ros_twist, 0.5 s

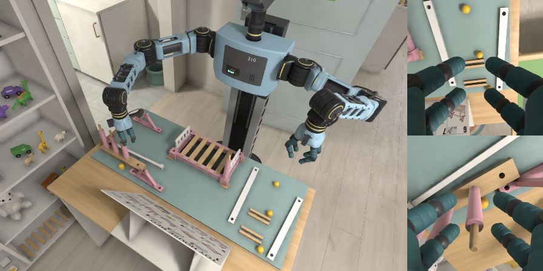R 591 -289 169, 0 0 -100, 49 87 0, 34, tips 19 -25 131, 19 25 131, -19 25 131, -19 -25 131. L 423 356 319, 0 0 -100, 15 99 0, 19, tips 19 17 131, 19 -17 131, -19 -18 131, -19 18 131. Base. Camera 1044 308 961, -60 -31 -74, -50 86 5

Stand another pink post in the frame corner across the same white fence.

right_twist: {linear: {x: 0.000, y: -0.001, z: -0.028}, angular: {x: 0.00, y: -0.02, z: -0.01}}
right_gripper: {position: 0.034}
right_thumb: {thumb_x: 0.000, thumb_y: 0.000, thumb_z: 0.000}
right_index: {index_x: 0.000, index_y: 0.000, index_z: 0.000}
right_middle: {middle_x: 0.000, middle_y: 0.000, middle_z: 0.000}
right_ring: {ring_x: 0.000, ring_y: 0.000, ring_z: 0.000}
left_twist: {linear: {x: 0.000, y: 0.000, z: 0.000}, angular: {x: 0.00, y: 0.00, z: 0.00}}
left_gripper: {position: 0.019}
left_thumb: {thumb_x: 0.000, thumb_y: 0.000, thumb_z: 0.000}
left_index: {index_x: 0.000, index_y: 0.000, index_z: 0.000}
left_middle: {middle_x: 0.000, middle_y: 0.000, middle_z: 0.000}
left_ring: {ring_x: 0.000, ring_y: 0.000, ring_z: 0.000}
cmd_vel: {linear: {x: 0.000, y: 0.000}, angular: {z: 0.000}}
